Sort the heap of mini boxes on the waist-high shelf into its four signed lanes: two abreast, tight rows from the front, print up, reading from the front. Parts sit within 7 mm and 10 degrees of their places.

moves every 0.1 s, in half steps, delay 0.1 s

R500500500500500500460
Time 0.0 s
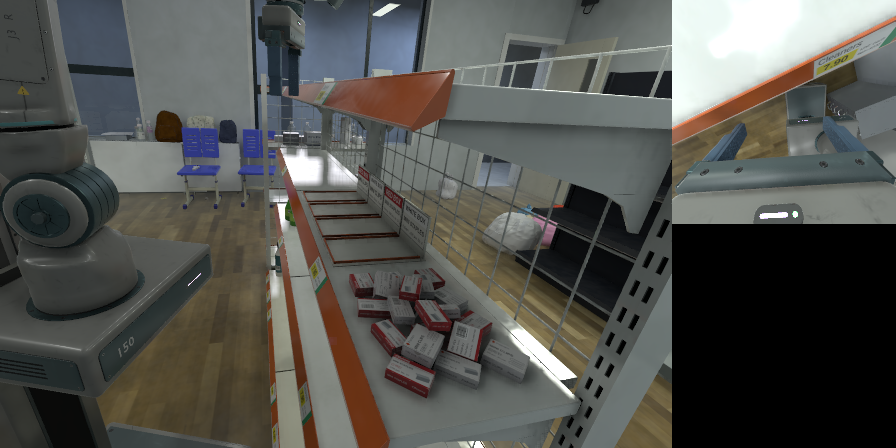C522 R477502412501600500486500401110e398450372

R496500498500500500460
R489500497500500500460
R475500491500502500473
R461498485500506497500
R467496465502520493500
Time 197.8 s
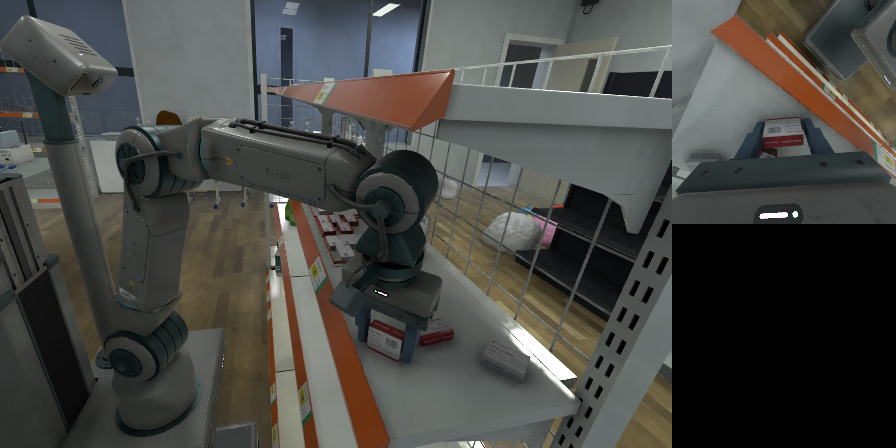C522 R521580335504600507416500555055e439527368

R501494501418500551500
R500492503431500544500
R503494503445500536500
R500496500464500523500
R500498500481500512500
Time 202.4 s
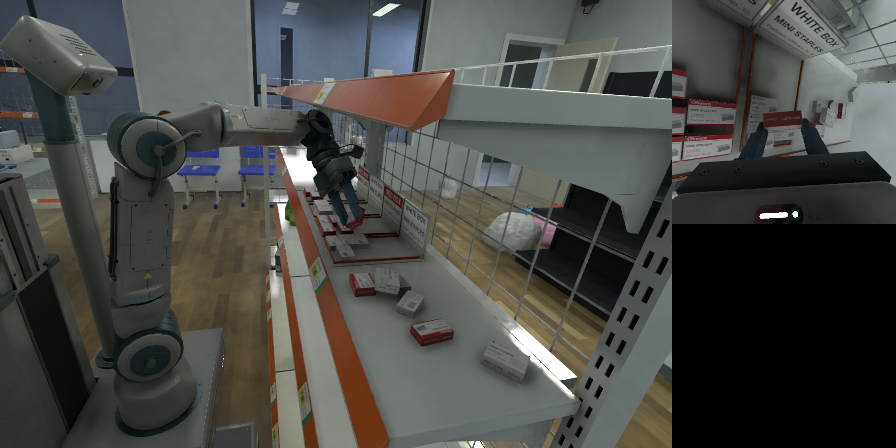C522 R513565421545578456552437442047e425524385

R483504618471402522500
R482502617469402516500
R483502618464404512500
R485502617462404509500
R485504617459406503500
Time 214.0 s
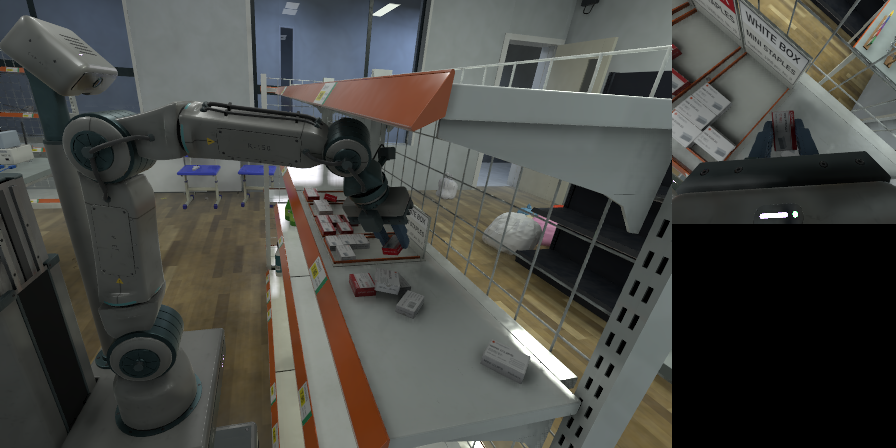C522 R532568398545583533584472454030e418523374

R467516637486442508500
R466516635487440518500
R466516629488440525500
R468516611492444532500
R471514586495454535500
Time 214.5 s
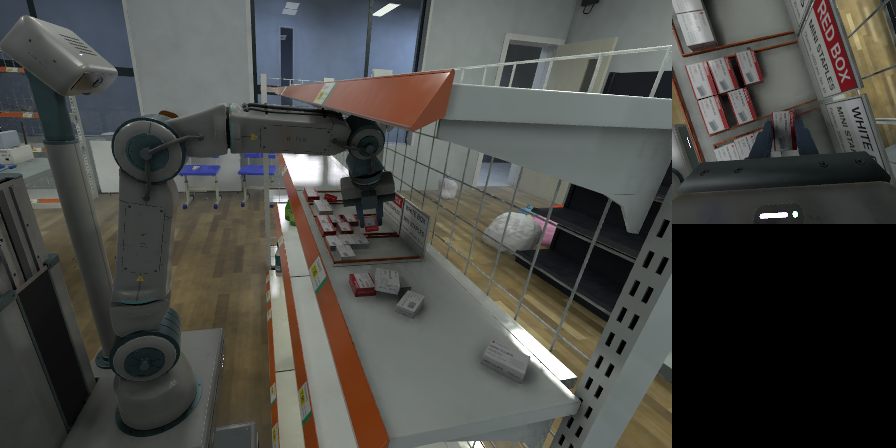C522 R525571428516591538598482501030e429524380

R480510552498470527500
R489506529500484517500
hold
hold
hold
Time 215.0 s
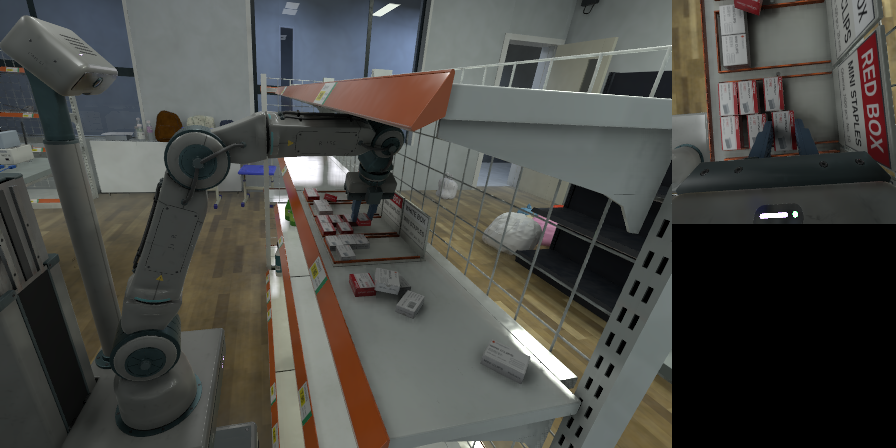C522 R521573439493592538598499521030e443528387

R500500500500500500500
hold
hold
hold
R501504499
R501510499499498499500
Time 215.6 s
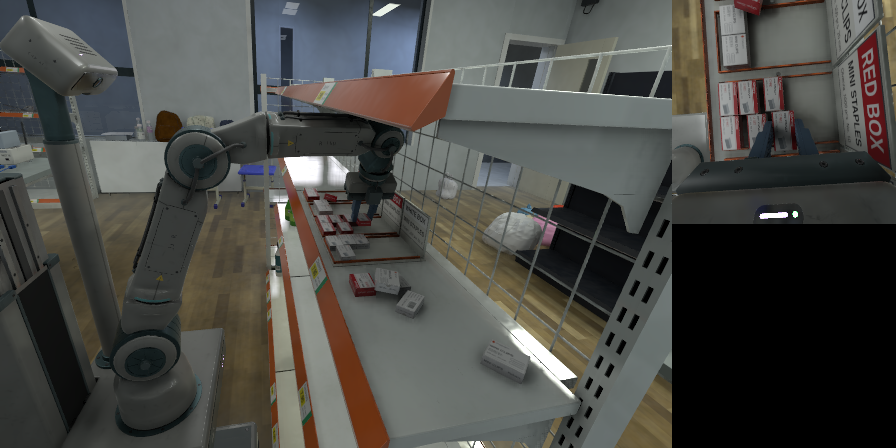C522 R521573439493592538598499521030e443528387

R501514499
R500516500
R499514501
R498510504
R498506504
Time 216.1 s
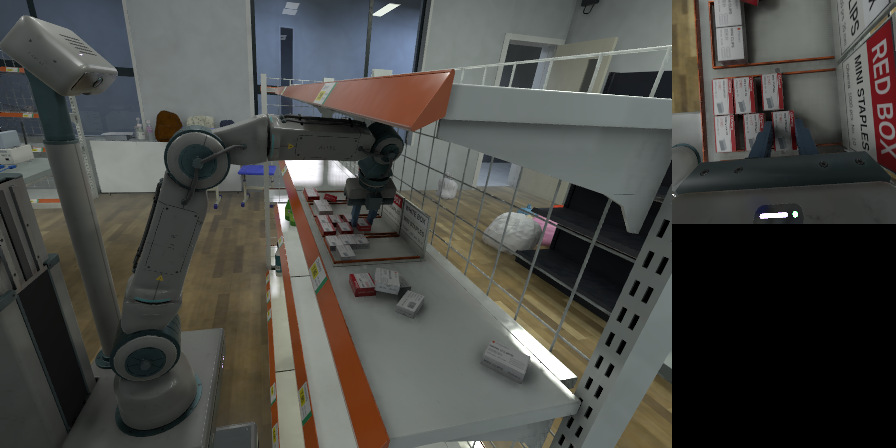C522 R521577439493593537598499521030e443528387

R500506503
R500508500
R499510499
R494508497
R487502495
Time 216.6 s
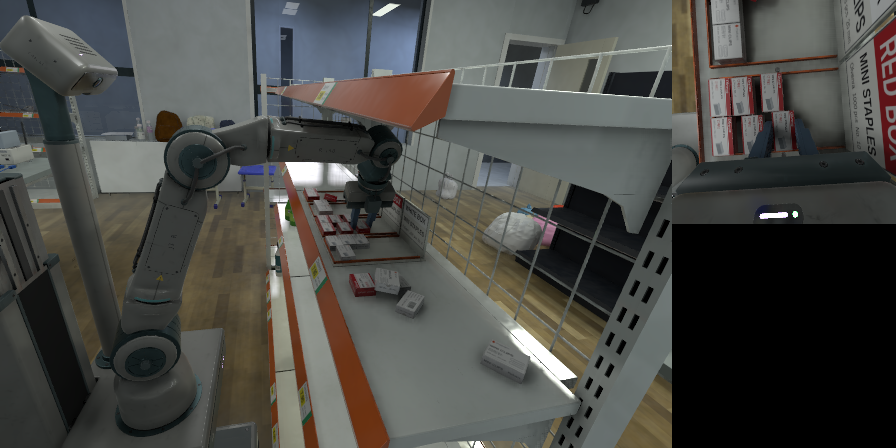C522 R521579439493593537598499521030e443528387

R485500495
R485502495
hold
R496500498
hold
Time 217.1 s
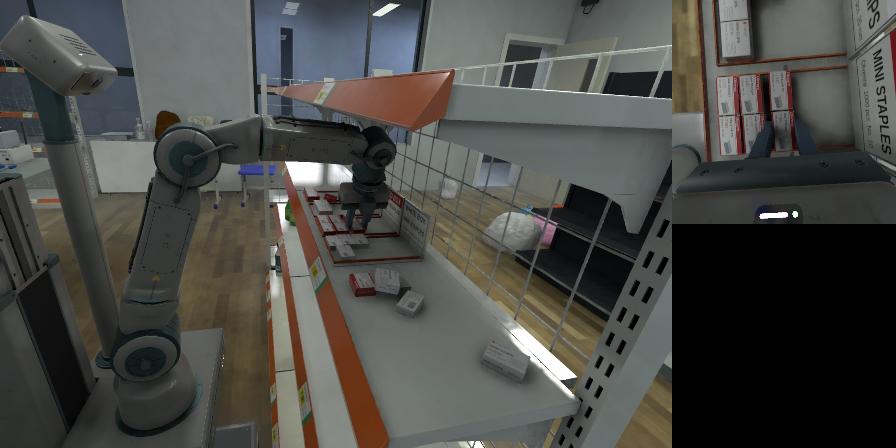C522 R518579438493593537598499521030e440527386

hold
R500500500500500500510
R500500500500500500505
hold
hold
hold
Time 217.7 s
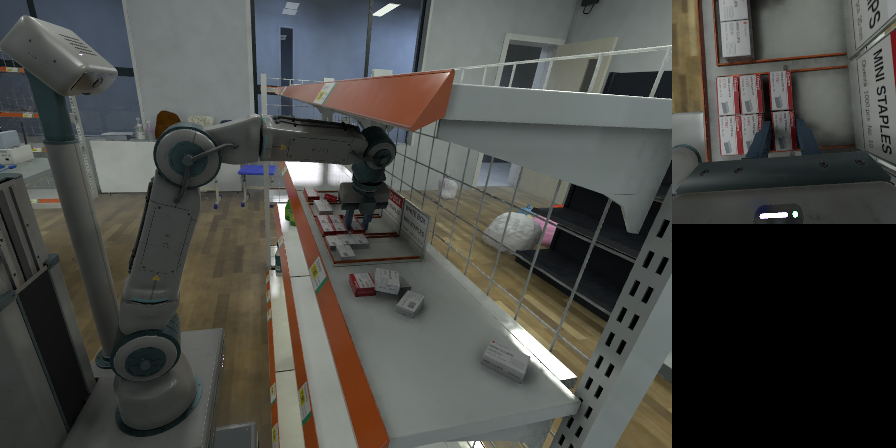C522 R518579438493593537598499521035e440527386

hold
R500486500
R501472501500500497500
R501468507500498486500
R501472516499494470500
R498476530495486449500
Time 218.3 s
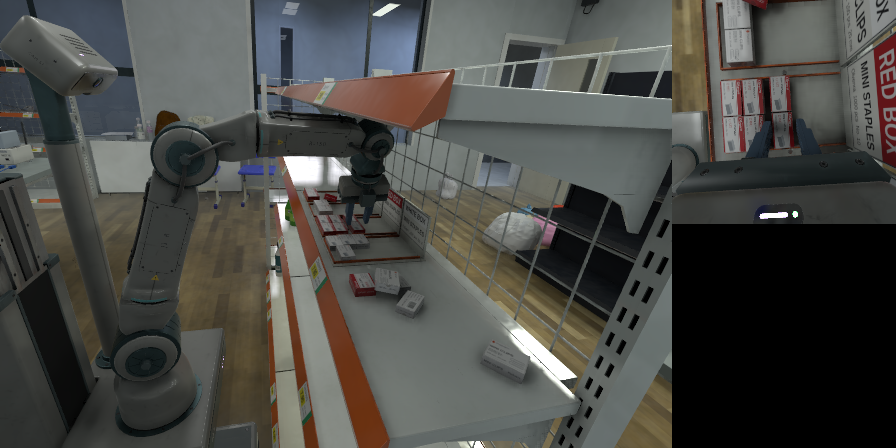C522 R518574440501593537597489523035e436526385

R498478547489476433500
R489484566473460429500
R481488584456448434500
R475492596442440445500
R472492598433438459500
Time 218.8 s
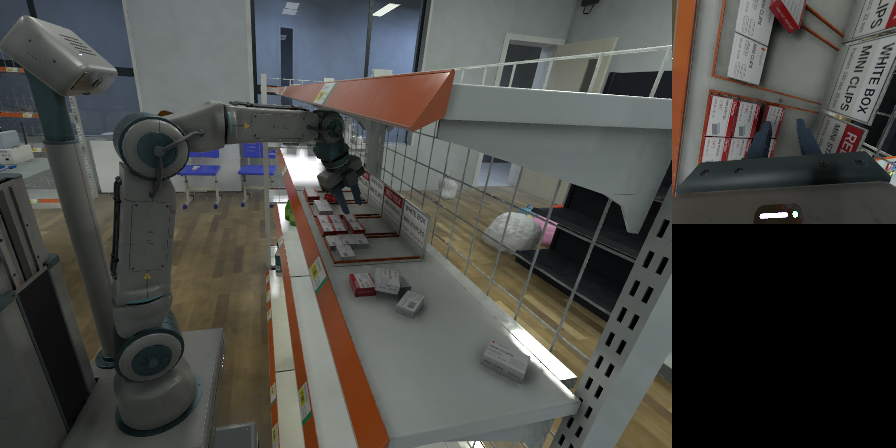C522 R515570457541589520563456564035e426524386

R470494598427438470500
R470494598423438477500
R467494595422440488500
R470496590424446501500
R473500576435456507500
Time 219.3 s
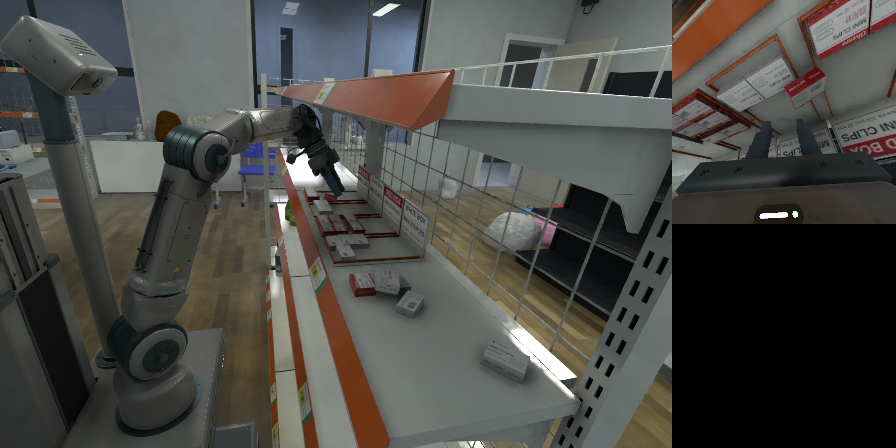C522 R507568482553584487512507599035e439534411

R479502559447466509500
R487502535466478508500
R493504518480488505500
R498504504
hold
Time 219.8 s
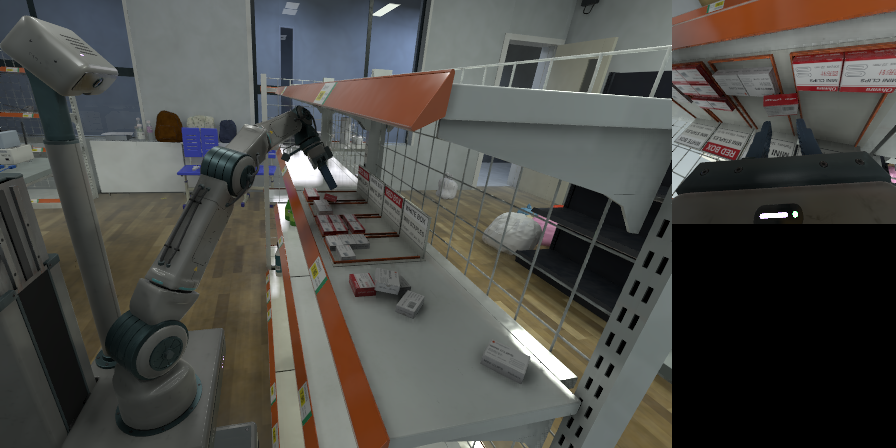C522 R503568491552581473494535594035e442544427

R500500500500500500500
hold
R500500500500500500518
hold
hold
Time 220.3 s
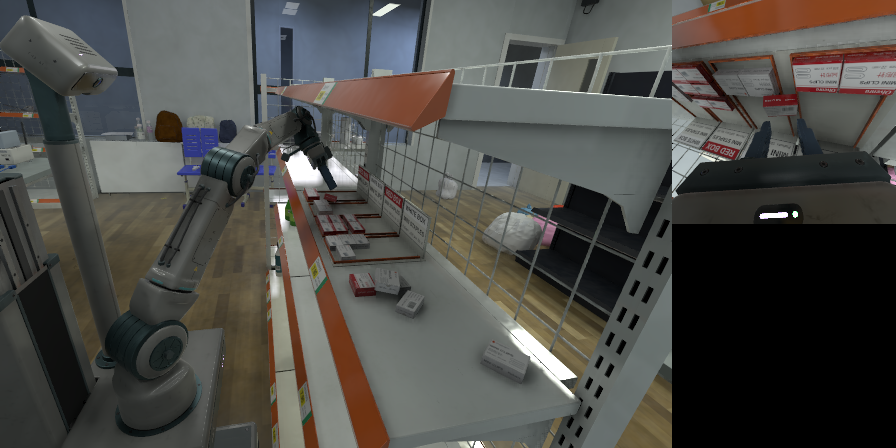C522 R503569491552581473493535593053e442544428

hold
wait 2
R503500497507498496500
R503504494514498495500
R502510487516498493500
R499522487514498495500
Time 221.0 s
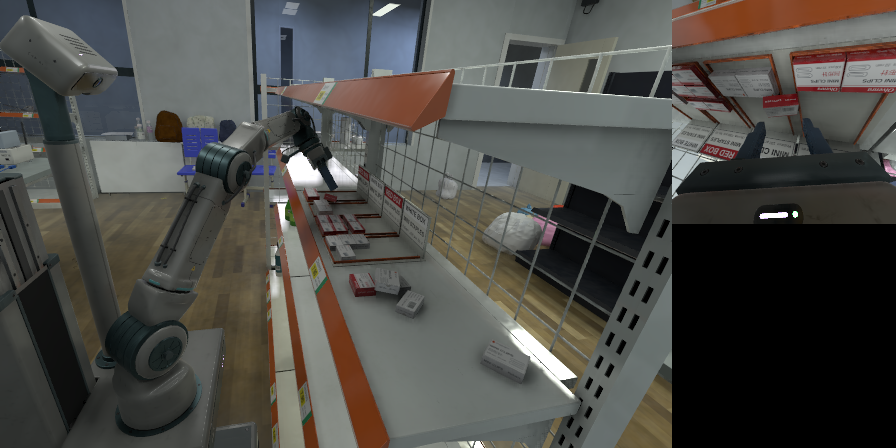C522 R504569490554581479493529595053e441542424

R497528489510500496500
R496526490
R497522494
R497514494
hold
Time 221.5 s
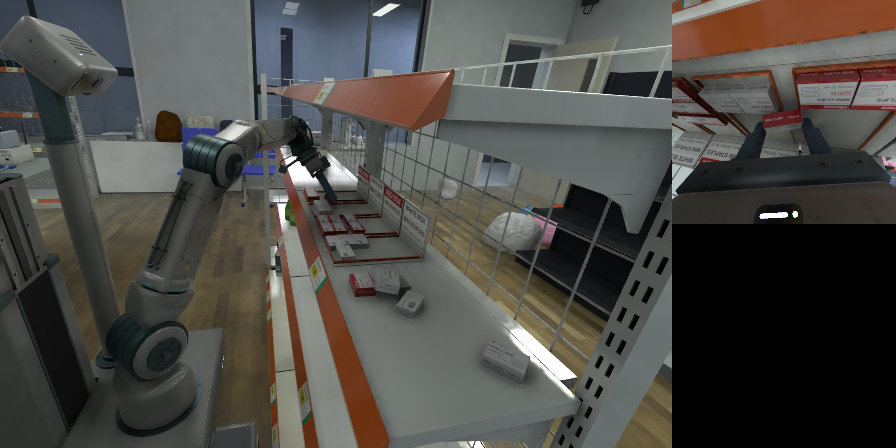C522 R503575488556581483494524597053e439536416

hold
hold
R500500500500500500486
hold
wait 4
R501492501
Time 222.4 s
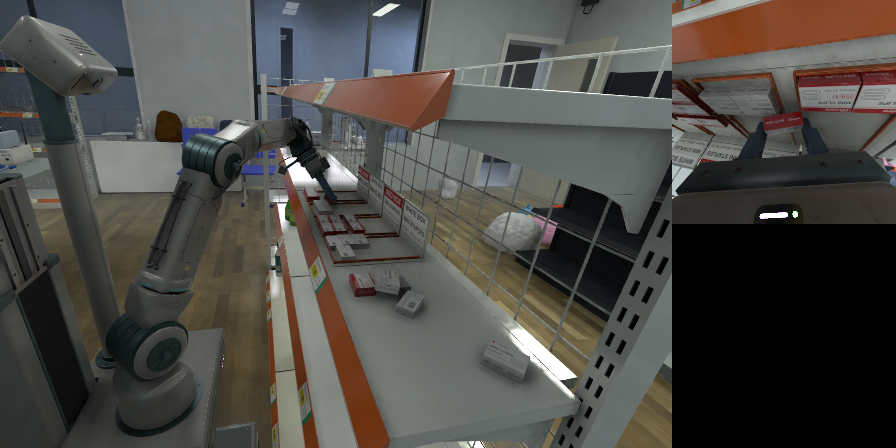C522 R503576488556581483494524597048e439536416

R503484503501500501500
R506472497506504500500
R509466483516512499500
R509472455531526498500
R512484425548538498500
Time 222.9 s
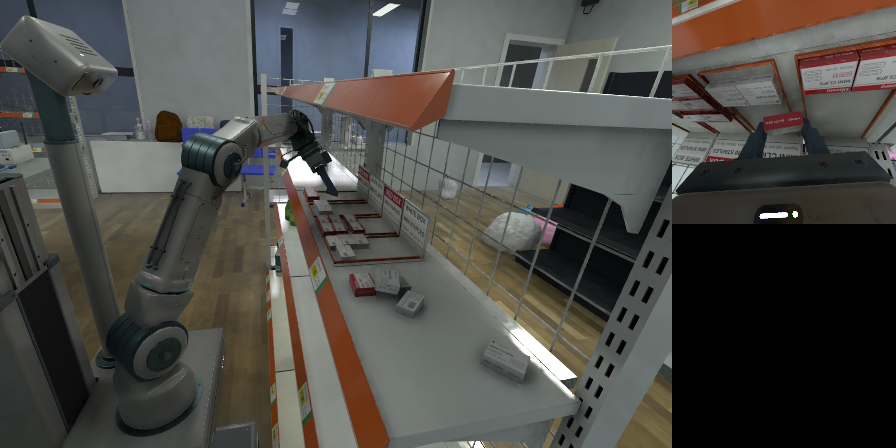C522 R504570486556582486500517599048e439536415

R512488397562550501500
R512486380569558506500
R513486372571562510500
R513486372569560511500
R514488370566558514500
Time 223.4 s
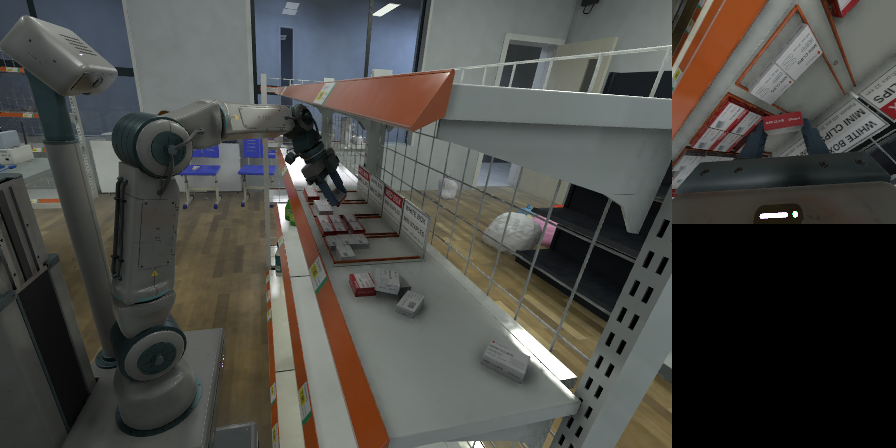C522 R508567455551585511550460577048e420523382

R514492370562556518500
R516496369559554521500
R516498369556550524500e446504446
R516500369553548524500e459506454
R516500369549544525500
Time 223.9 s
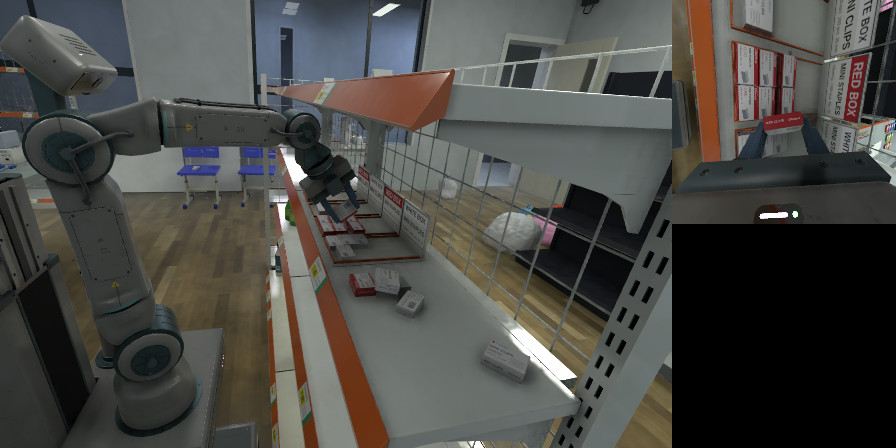C522 R511566424547582531580445524048e406523369

R513500369545542526500
R514500367542538526500
R516500369539536526500
R517500367538532525500
R517502367533530523500
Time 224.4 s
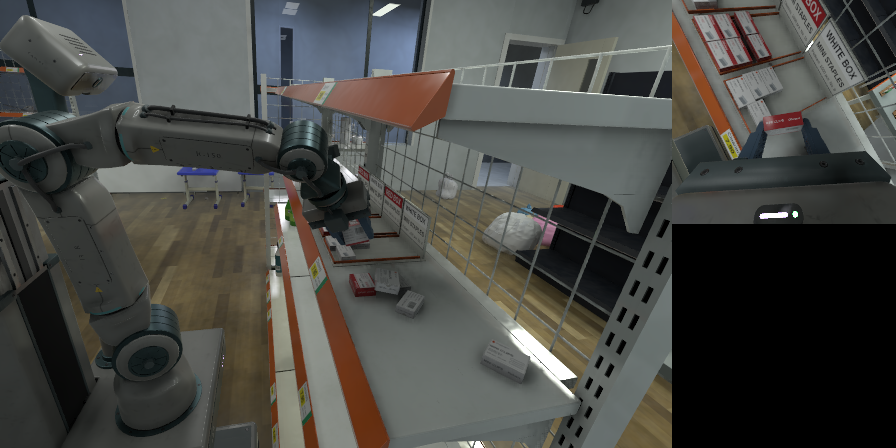C522 R515566391543577547590465475048e401524363

R516504366529526522500
R516508366525522520500
R517516367522520520500
R518526372518516516500
R517532379514512512500
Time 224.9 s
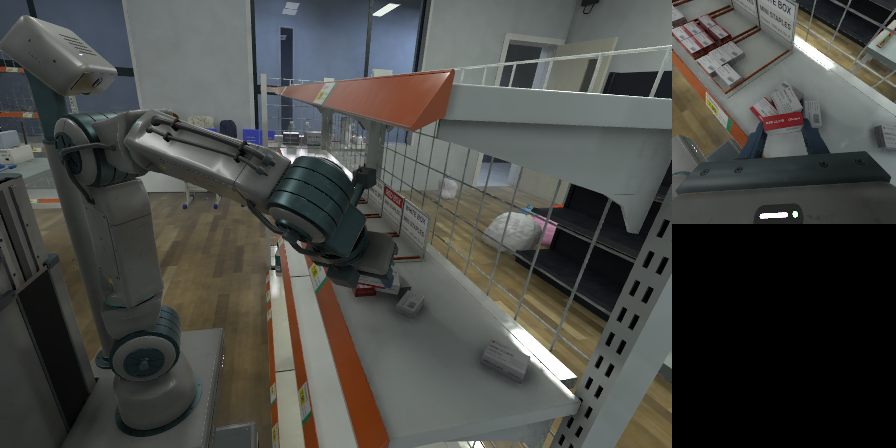C522 R518568356540572557586491451048e417523369

R512532394510508507500
R510526415506506506500
R507516446
R503508472
R499504490500500500500
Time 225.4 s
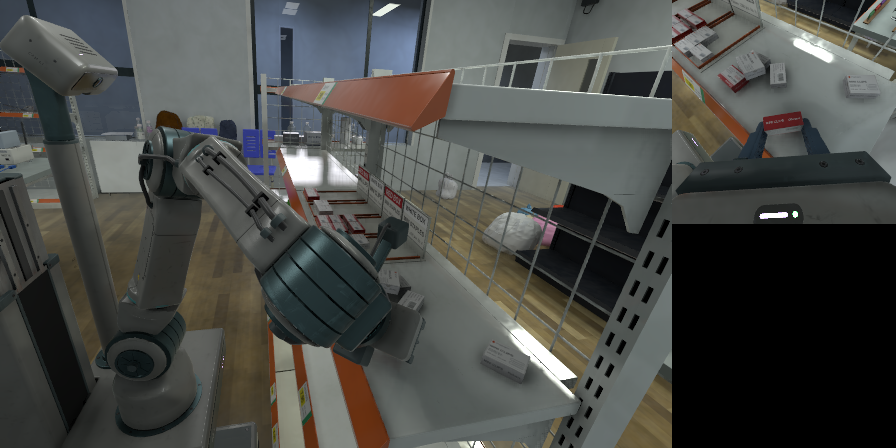C522 R521574335539571559584499446048e444528370

R500502497
hold
hold
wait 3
R500498503
hold
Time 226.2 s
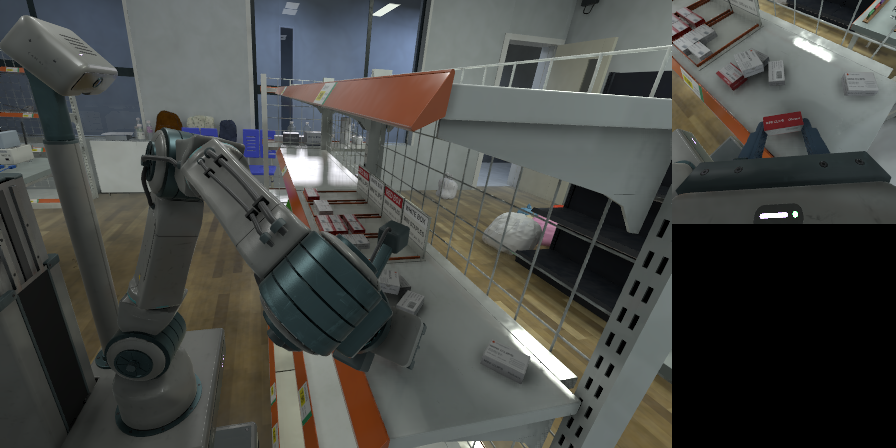C522 R521575334539571559584499446048e445529369

hold
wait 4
R497508500501502501500
R496514501500504503500
R496516501
R499514501
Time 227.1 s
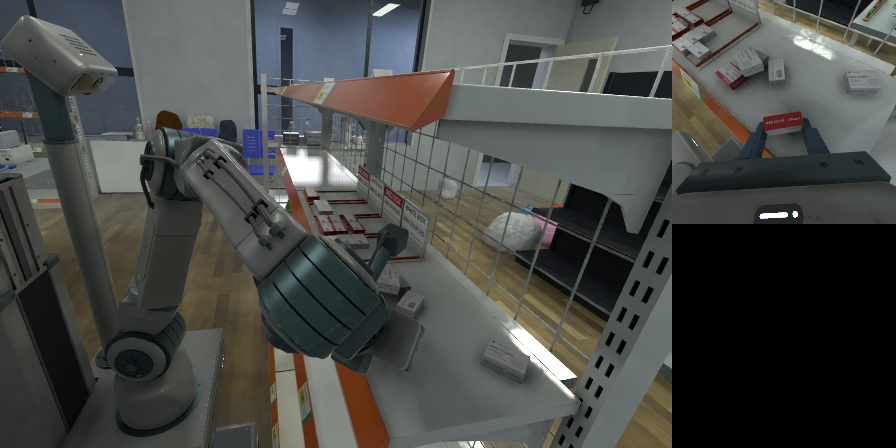C522 R521576334539571559583500444048e444528370

R500512500
R500508500
R500504500
hold
hold
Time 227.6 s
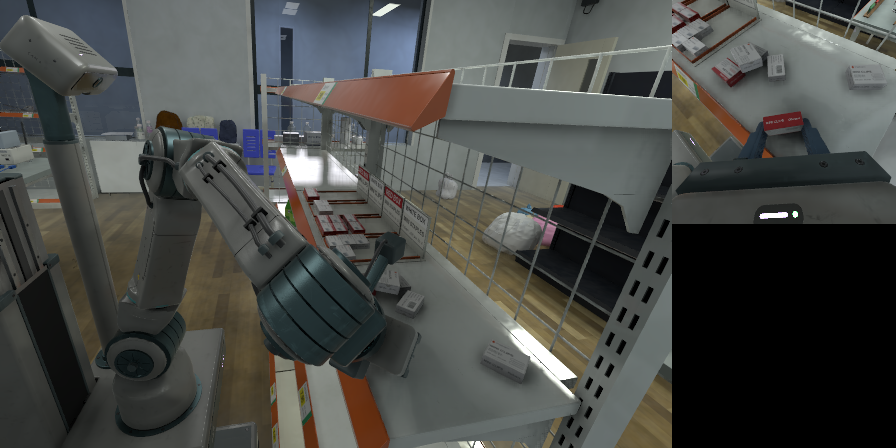C522 R520578334539571559583500444048e444528370

R500502500500500500510
R500502500500500500507
hold
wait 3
R500500500494500503500
R500502500489500508500
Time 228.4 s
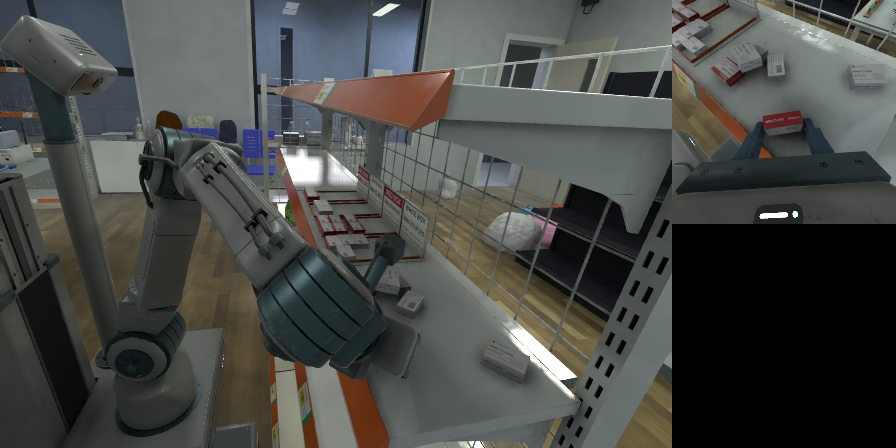C522 R520579334539571559583500444055e444528370

R501504501473500518500
R503506503454500530500
R501506504437498541500e502500545
R501504504423498549500
R503504503415498553500
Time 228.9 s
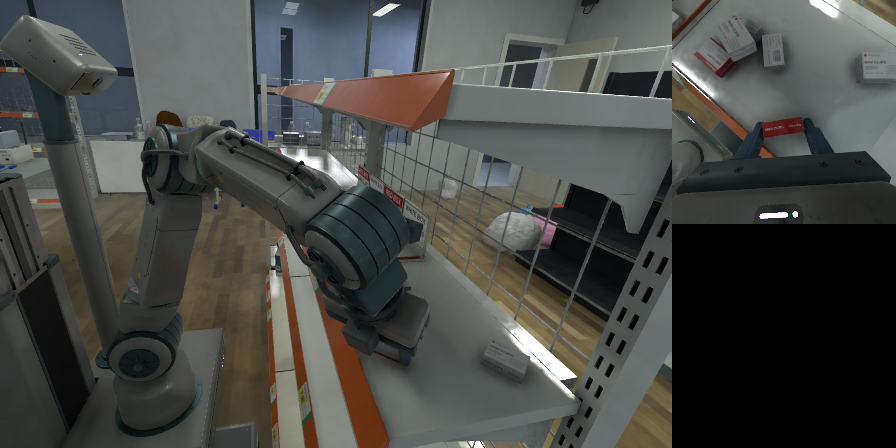C522 R521580335523591534583500444055e443528375

R503500503414500555500e555530583
R503498500417500555500
R503494503420500552500
R501494501431498544500
R500494503445498536500e549550572
